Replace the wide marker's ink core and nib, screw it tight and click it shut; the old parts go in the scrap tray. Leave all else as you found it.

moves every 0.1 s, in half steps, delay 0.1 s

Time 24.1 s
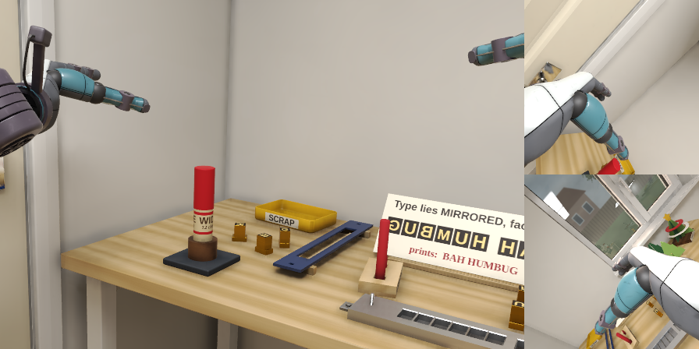C512 R574498407472516595596497529119t521486652i530630654m506630655e543560258 L442518473568512572569520431119t521513652i530370654m506370654e364551324

hold
R496502500498498494500t500503501i500497501m500496500 L506510500500502500500t500497501i500503501m500504500
R488502501497496482500t500507501i500493501m500493500 L516524501498504500500t500493501i500507501m500507500
R480504502494494467500t500510501i500490501m500490500 L529536492496508502500t500490501i500510501m500510500
R472506504491492455500t500511500i500490500m500489500 L540540479494510502500t500489500i500510500m500511500e495496492
R468508504490488447500t500510500i500490500m500489500 L547540468492512501500t500490500i500510500m500511500
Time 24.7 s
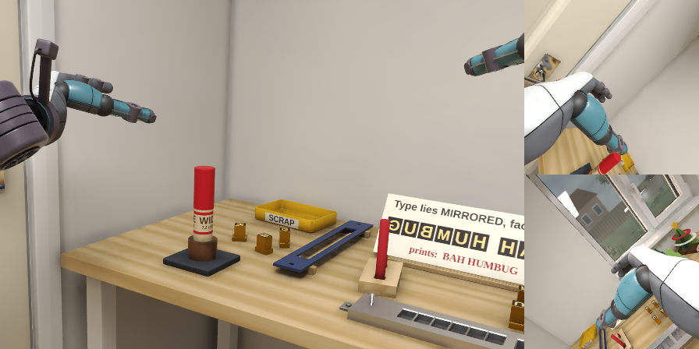C512 R570499408473526593592478533102t522497653i530619655m506620654e548558255 L447524472572514568566519427102t522503653i530381655m506380654e364551323

R466508503490486445500t500510500i500490500m500489500 L549536464494514502500t500490500i500510500m500511500
R466510503488482447500t500511500i500490500m500489500 L549536460494514502500t500489500i500510500m500511500
R463510505488478449500t500511500i500490500m500489500e593440471 L549536460494514502500t500489500i500510500m500511500e491492485
R465510505488476449500t500512500i500489500m500489500e600430474 L549534458494514500500t500489500i500511500m500511500e489492489
R465510505488476449500t500511500i500489500m500489500e598424481 L549534458494514500500t500496500i500502500m500501500
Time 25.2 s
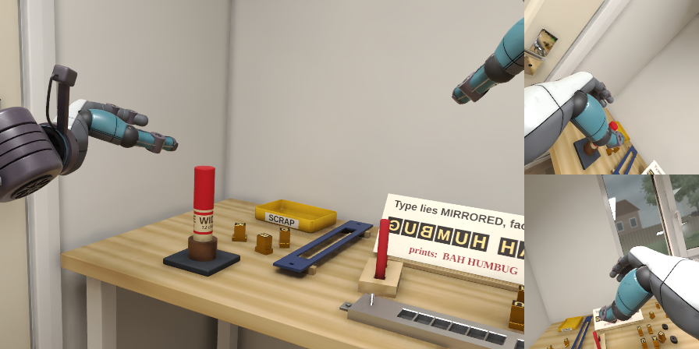C512 R562502409476545586569446548072t521511653i530604655m506604655e563549249 L459533462578518560558516420072t522488653i530396655m506396654e365551319

R463508505486476451500t500503500i500498500m500499500 L550532456494514500500t501483499i500510499m500505499
R463508505486474451500t501516498i500490499m500494499 L550528454494514500500t499500500i500501500m500502500
R463510505486472453500t500499500i500497500m500498500 L548530452494514500500t500499500i500503500m500504500
R465510505486470453500t500501500m500496500 L548528452494516500500e490492493
R463508505483468455500 L548524452494516500500e488492497
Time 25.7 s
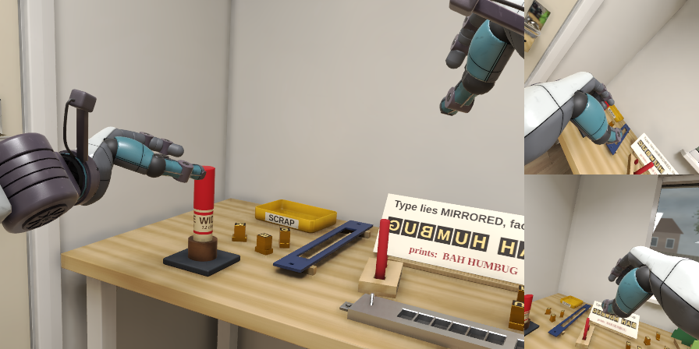C512 R552506410484564575528430566050t522523653i530593655m506595654e586529247 L473541450585520549548511413059t521481653i530402655m506402654e365550314

R463510505481468456500 L548522452494514498500e486492501
R463508507481466458500e571386540 L548520450494514498500e492494495
R465508507481464458500e557402547 L548518450496516498500e494496494
R463510507479462460500e546414556 L546518447496516498500e494496494
R461512507477462462500e543408566 L544518447494514498500e492496497
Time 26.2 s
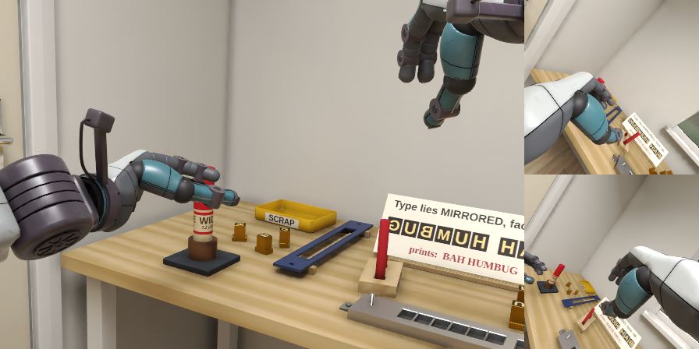C512 R543509411493579561479439577053t522521653i530594655m506594654e604504256 L486547436590521537537507407058t522481653i530403655m506402654e365549312

R459506507477462462500e540390573 L544512447494514496500
R459508507477462462500e536380579 L544510447496514496500
R461510507475460464500e526382584 L542510447496516496500
R463510507474460468500e515390589 L542512449496516496500
R461506509472458470500e505398595 L537512457496514496500
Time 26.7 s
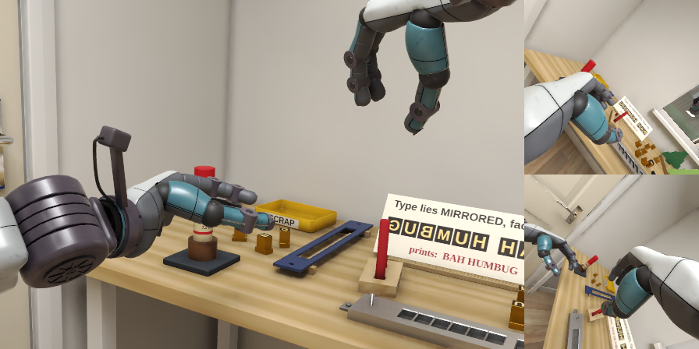C512 R534513411505590543437469572052t522521653i530594655m506594654e613478274 L498550421595519525525502403058t522481653i530403655m506402654e365549309

R459510509470458472500 L531514468496510498500
R465508507474462476500 L519510481498506498500
R471506506479472482500
R484504501487482489500
hold
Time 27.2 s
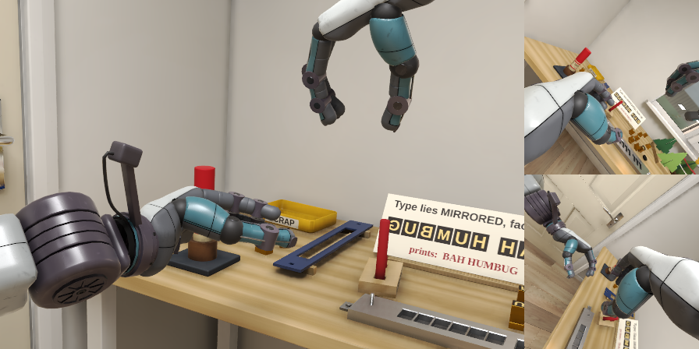C512 R526516412514595527414498551052t522521653i530594655m506594654e612459296 L503553415597517519520500402058t522481653i530403655m506402654e366549309

hold
R500500500
hold
hold
hold
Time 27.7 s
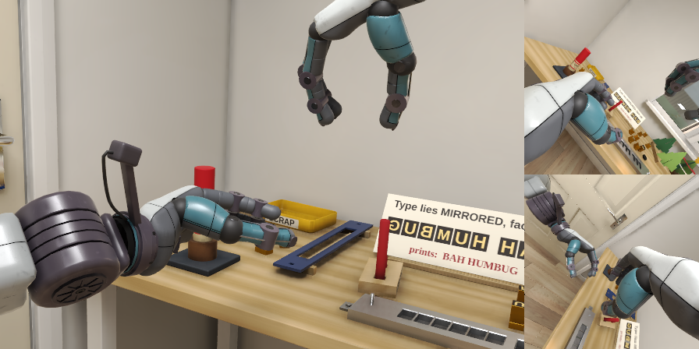C512 R526516412515595526413500550052t522521653i530594655m506594654e611458299 L503552415597517519519500402058t522481653i530403655m506402654e366549309

R500502502
hold
hold
hold
B501501501
B506504507
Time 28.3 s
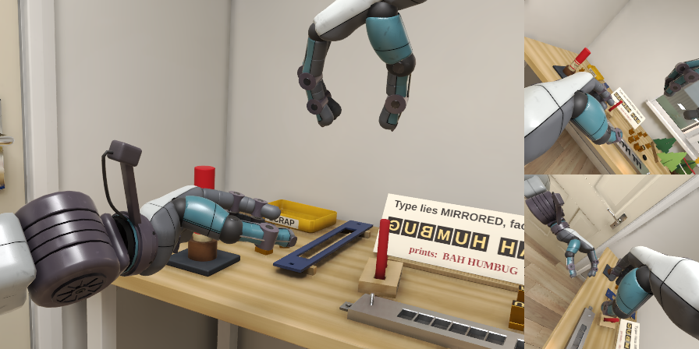C512 R526516412515595526413500550052t522521653i530594655m506594654e611458299 L503552415597517519519500402058t522481653i530403655m506402654e366549309

B514510517
B524518528
B533526539
B540531547
B545535553
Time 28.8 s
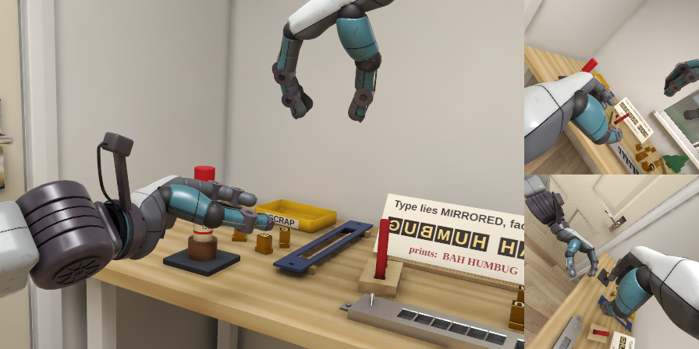C512 R518516431512595528409499542052t522521653i530594655m506594654e612458321 L495552432594517528528500404058t522481653i530403655m506402654e367549313

R498500502 B547537556
B547538557
B545536555
B542533551
B536528543
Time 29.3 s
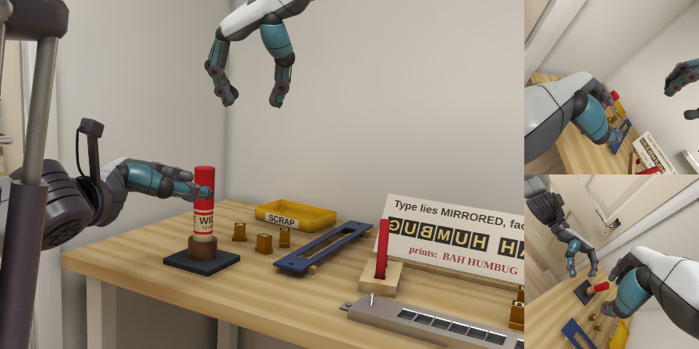C512 R491516474506595529402500521052t522521653i530594655m506594654e606458391 L468553470586517547548500412058t522481653i530403655m506402654e369549327

B528522534
B519515523
B510507512
hold
hold
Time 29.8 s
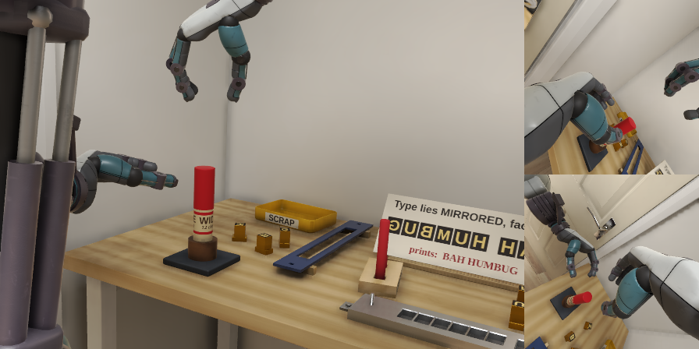C512 R479516488504595529401500514052t522521653i530594655m506594654e600458413 L457553482583517554555500416058t522481653i530403655m506402654e369549331

hold
hold
hold
hold
hold
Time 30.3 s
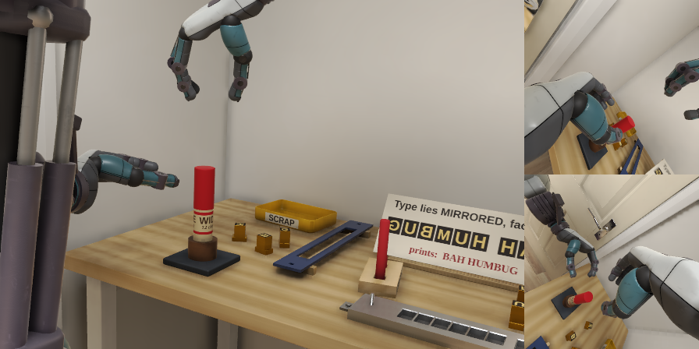C512 R480516486504595530401500514052t522521653i530594655m506594654e601458413 L457552481583517554555500416058t522481653i530403655m506402654e370549331

hold
R500520502 L506516500
R499544510 L510538505
R499574518 L515564511
R500586522 L519574514
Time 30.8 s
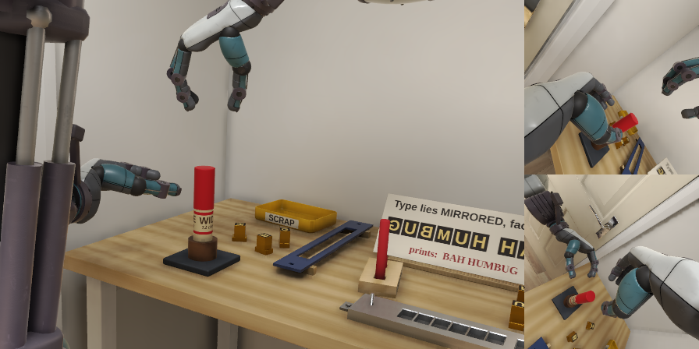C512 R479522488504595530401500514052t522521653i530594655m506594654e600461413 L459558481583517554555500416058t522481653i530403655m506402654e373550330

R501582518500502500500e488540505 L517568509
R501558512 L512550507
R500526506 L506524504
R498510500 L500510500
hold
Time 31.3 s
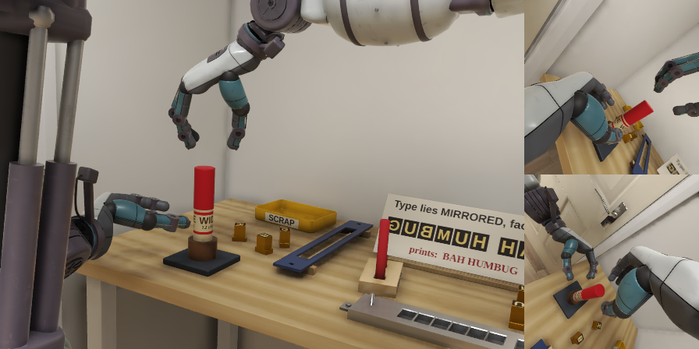C512 R479537491504595530401500515052t522521653i530594655m506594654e598470414 L462570484583517554555500416058t522481653i530403655m506402654e386554328

hold
hold
L502500500500502500500
hold
hold
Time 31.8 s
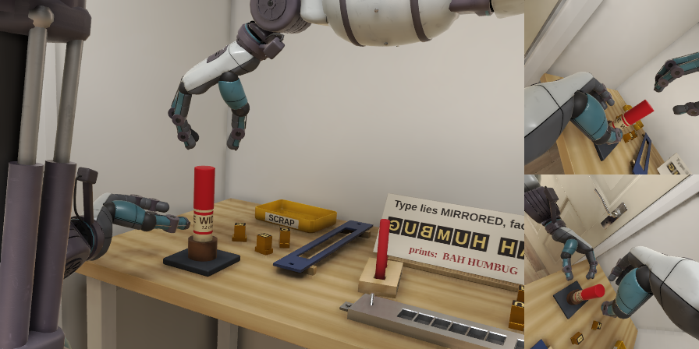C512 R479537491504595530401500515052t522521653i530594655m506594654e598470414 L462571483583517553554500416058t522481653i530403655m506402654e385553328

hold
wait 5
R502500500
hold
hold
hold
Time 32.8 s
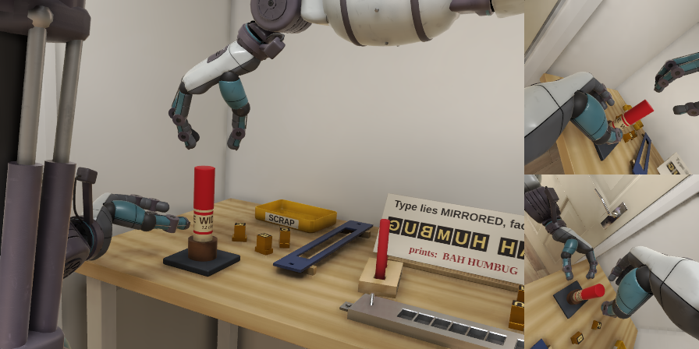C512 R480537491504595530401500515052t522521653i530594655m506594654e598470414 L462571483583517553554500416058t522481653i530403655m506402654e384553329

R496510500t500502500i500498500m500498500 L508504507t500498500i500504500m500503500
R492522499t500505500i500495499 L517508515i500503500m500501500
R488536499t499500500i500499500m500499500 L526514524t501486498i500510498m500505499
R488542501t500502500i500498500m500499500 L532516529t500499500i500502500m500502500
R492544499t500499500i500501500 L534514527t499498500i500502500m500504500
R496542498i500501500 L532508523t500492499i500506500m500503500e520516528
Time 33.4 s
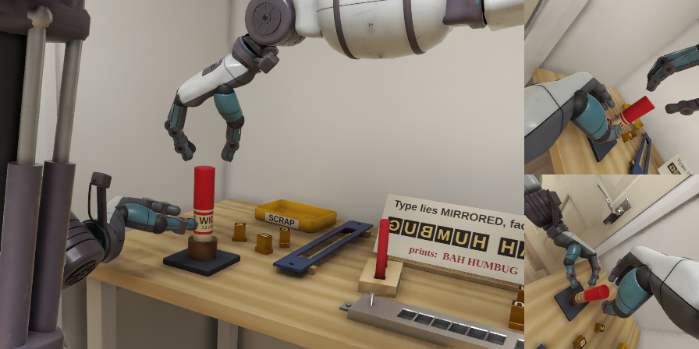C512 R477543491504595530401500515048t521523653i530591655m506592654e596474415 L467573488583517553554500416045t522473652i530410654m506406654e389557333

R500538498 L531506520t500501500i501500500m500500501e516514527
R500536500t500501500i500498500m500499500 L529506518t500500501i500501500m500502500
R500526500t500505500i500494500m500495500 L519504512t499499501i500501500m500506500
R500516500t500509500i500491500m500492500 Lt500493500i500507500m500510500
R500506498t500511500i500490500m500490500 Lt500490500i500510500m500511500
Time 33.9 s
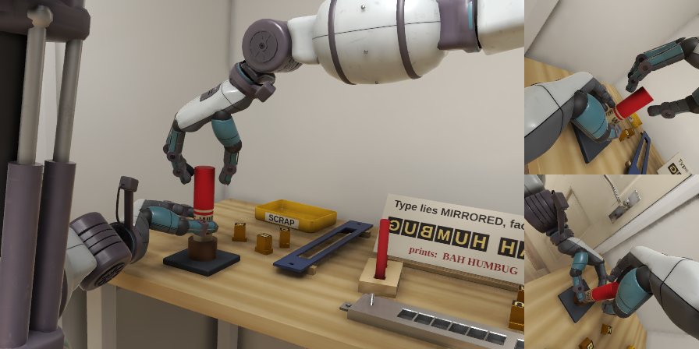C512 R477553491504595530401500515045t521525653i530590655m506590654e594480414 L474575493583517553554500416042t521473653i530411654m506410654e395560339

Rt500511500i500489500m500489500 Lt500489500i500511500m500511500
Rt500499500i500499500m500495500 Lt500499500i500501500m500501500
Rt501506498i500496498m500499499 Lt502485495i500508497m500504497
R500502502t502521494i500488496m500496498 Lt503470490i499516494m500508496
Rt503533489i500480493m500492496 Lt504463486i499521492m500511495
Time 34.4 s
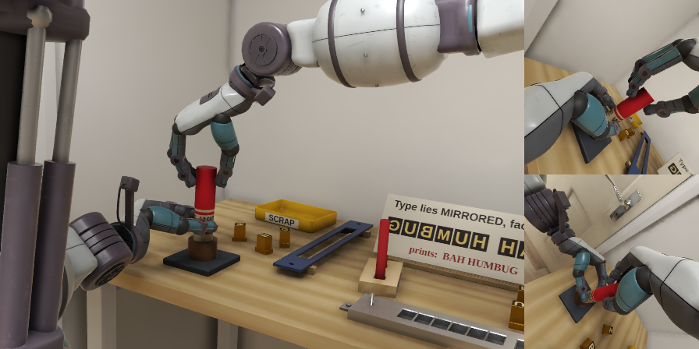C512 R477554491504595530401500515029t522532653i530581654m506582655e594480414 L474575493583517553554500416029t521467653i530419654m506418654e395560339

R500500500m500491496 Lt504465487
Rt503532488i499478492m501489495 Lt504465487i500523492m501513495
Rt503533488i499477492 Lt504465487
hold
hold
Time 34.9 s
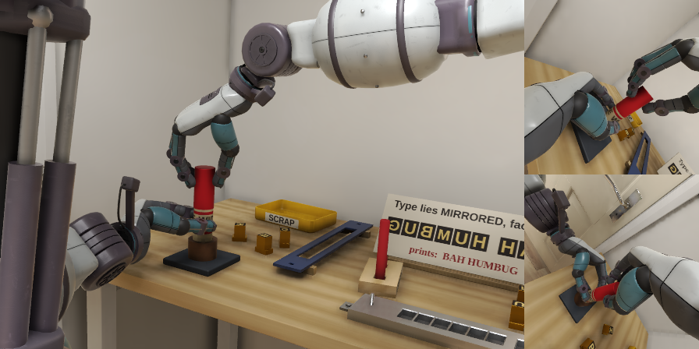C512 R477554491504595530401499515026t522535652i531581654m506582654e594480414 L474575493583517553554500416027t521466653i530419654m506418654e395560339

R500496500 L500504500
R500492500 L500508500
R500486500 L500512500
R500478500 L498516500
R500472500e504478506 L498516500
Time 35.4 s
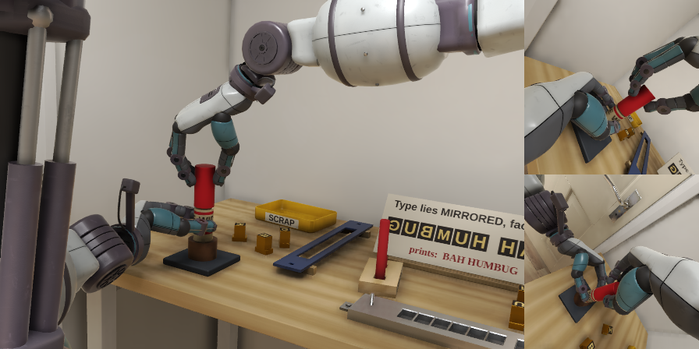C512 R477552491504595530401499515026t522535652i531580654m506582654e594480414 L474575493583516553554500416027t523466653i530419654m506418654e396560338

R500478500 L498518500498500502500
R500478504
R500480504 L500514500
R500484502 L500504500
R500490502 L500496500
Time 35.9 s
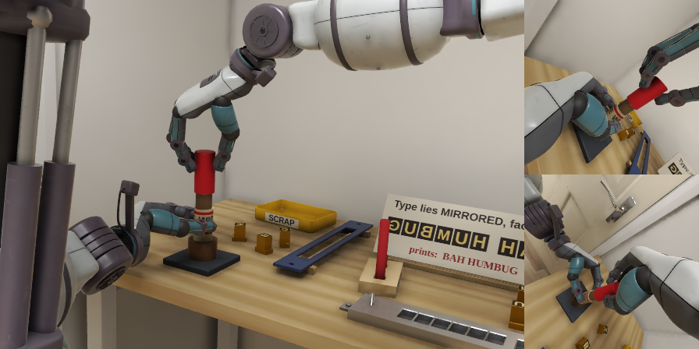C512 R477546491504595530401500515026t522535652i531580654m506582654e595476415 L474576493583516553554501416027t524465653i531418654m507418654e397560338

L500496500
hold
L500498500
hold
hold
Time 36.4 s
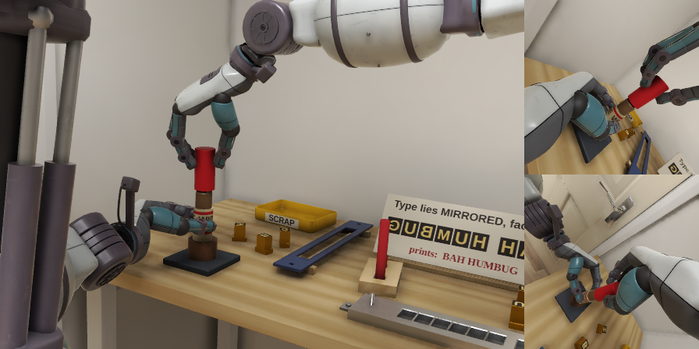C512 R477545491504595530401500515026t522535652i531580654m506582654e596475415 L474575493583517553554500416027t522465653i530418654m506418654e395560339

hold
hold
R500486500t503527491i498481493m501490496 Lt504470490i499520494m500511496
R500468500t503523493i498483495m501491497 Lt503474492i499518495m500510497
R500450500t502521494i498485495m500492497 Lt503476493i500516495m500509497
R504450494t502519495i498486496 Lt503479494i500515496
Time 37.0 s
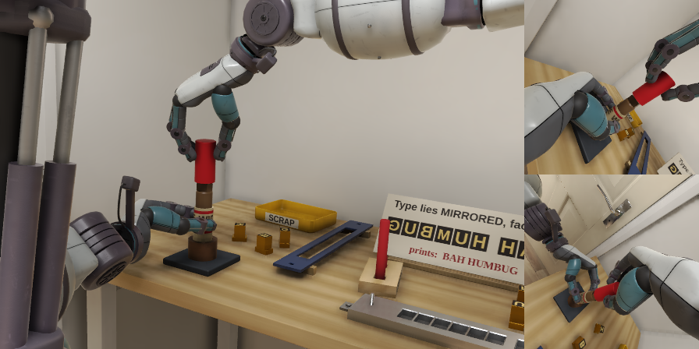C512 R477541491504595530401500515027t522535653i531581654m506582654e596474415 L474575493583517553554500416027t522465653i529418655m506418654e395560339

R524470476498502500500t502518495i499487496m500493498 Lt503480494i500514496m500508497
R546500453498506500500t502517495i499488496m501494498e542490455 Lt502481495
R557536442498506500500i499488497 Li500513496
R559554442498506500500t502516496i499489497 Lt502482496m501507498
R559552440496506500500 Li500512497
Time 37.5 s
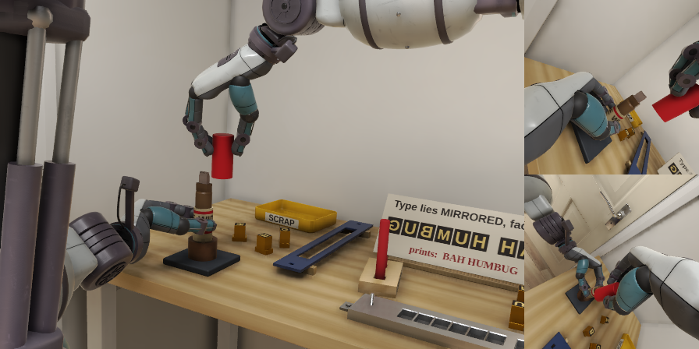C512 R486540482505596529402500518027t522534653i529581654m506582654e603470408 L474575493583517553554500416028t522466653i530418654m505418654e395560339

R559536440496508500500m500495498 Lt502482495
R550542448498508500500
R539562457498506500500e522524450
R526584470496506498500e507536466
R519594483496506498500e498546476
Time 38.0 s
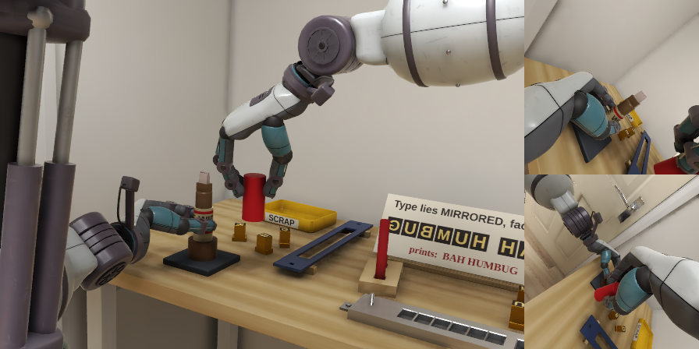C512 R499554468507596527403500524027t522534653i529581654m506582654e613477390 L474575492583517553554500416028t523466653i530418655m506418655e394560339

R515602485496506500500t501515496e494552479
R513598485498506500500e494552479
R509576489e493540483 Lt502483496
R504552494t501511498i500492498m501496499e493528491
R502530498t500504499i500497499m500499499e496516496
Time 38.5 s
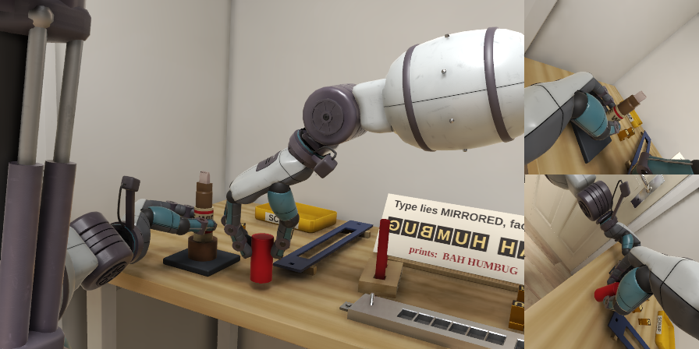C512 R502577465509597524404501528028t522534653i529581654m506582654e612489385 L474575493583517553554500416028t523466653i530418655m506418655e395560339

R500516500500502500500t500499500i500501500m500501500e498510498
R500504500
Ri500501500m500501500
Rt500499500i500501500m500501500
Rt500497500i500503500m500503500
